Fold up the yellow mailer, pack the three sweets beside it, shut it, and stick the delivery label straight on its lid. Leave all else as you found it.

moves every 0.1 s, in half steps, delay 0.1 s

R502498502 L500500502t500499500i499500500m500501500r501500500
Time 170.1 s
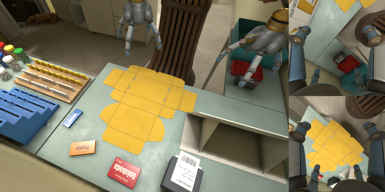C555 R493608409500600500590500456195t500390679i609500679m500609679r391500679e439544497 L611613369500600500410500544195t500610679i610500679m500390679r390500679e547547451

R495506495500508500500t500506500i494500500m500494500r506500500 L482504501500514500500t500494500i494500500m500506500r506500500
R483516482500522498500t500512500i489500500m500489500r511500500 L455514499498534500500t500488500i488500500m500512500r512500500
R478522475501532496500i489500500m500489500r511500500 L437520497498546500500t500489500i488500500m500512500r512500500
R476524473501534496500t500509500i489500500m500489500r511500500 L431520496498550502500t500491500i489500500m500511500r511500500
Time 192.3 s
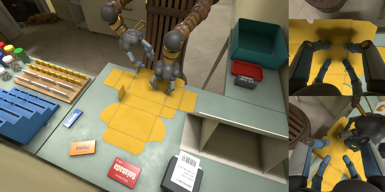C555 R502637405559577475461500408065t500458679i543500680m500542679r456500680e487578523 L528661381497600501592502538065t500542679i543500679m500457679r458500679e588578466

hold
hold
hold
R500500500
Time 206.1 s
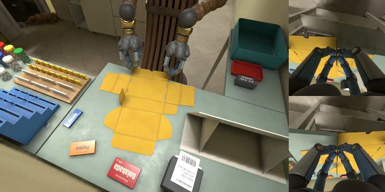C555 R482653412503595468552471420013t500484679i517501678m501517678r485500678e489575538 L539653399483595473582529549014t500517677i516499678m501484678r484500678e623574492

Rt500483500i519499501m499519501r481500501 Lt500518501i520500501m500481501r481500501
Rt500486500i517499501m499516501r482500501 Lt500513501i515500501m500485501r485500501
Ri510499500m500510500
Rr493500500
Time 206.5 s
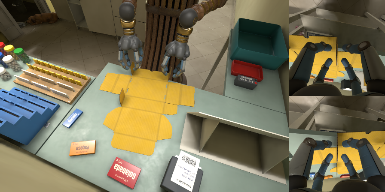C555 R482653412503595468552471420055t500462679i538500679m500537679r465500679e489575538 L539653399483595473582529549057t500539679i538500679m500463678r463500679e623574492

Ri501500500
hold
hold
R499490504 L502490506
R499472511 L505472509
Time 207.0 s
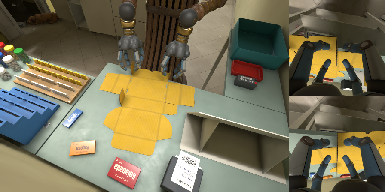C555 R482653412503595468552471420065t500458679i543500679m500542679r458500679e489575538 L539653399483595473582529549064t500542679i542500679m500458679r458500679e623574492

R499452517 L509452516
R499434523 L511434522
R498442521 L511444520e521492508
R499472511 L505472509
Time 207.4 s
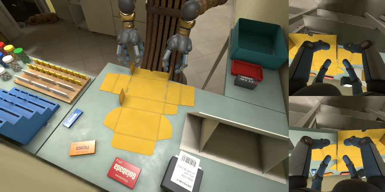C555 R482644415503595467552471420065t500458679i543500679m500542679r458500679e490574541 L540643402483595472582529549064t500542679i542500679m500458679r458500679e626573495

R499494503
hold
hold
hold
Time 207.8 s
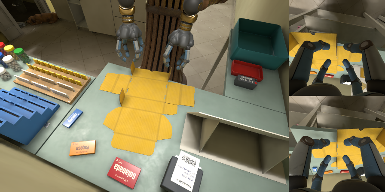C555 R482640416503595468552471420065t500458679i543500679m500542679r458500679e490574543 L541640403483595472582529549064t500542679i542500679m500458679r458500679e628572495

R500496462506482504500 L498496469509484503500
R502492422513464506500 L496492436519468507500
R501490399517456507500 L493492418523462507500
R499490399519456507500 L492494416525462507500
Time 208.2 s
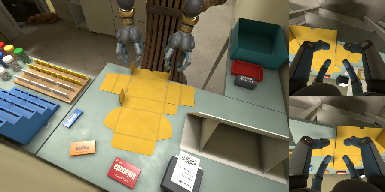C555 R482639409505596472563476427065t500457679i543500679m500542679r458500679e486577531 L541639397483596477575528560064t500542679i542500679m500458679r458500679e620575491

R501488403517456507500 L493492418525464507500
R504488406514458506500 L495490424523464507500
R504492408514458506500 L495490426523462507500
R504504413514460506500 L497492425523462507500
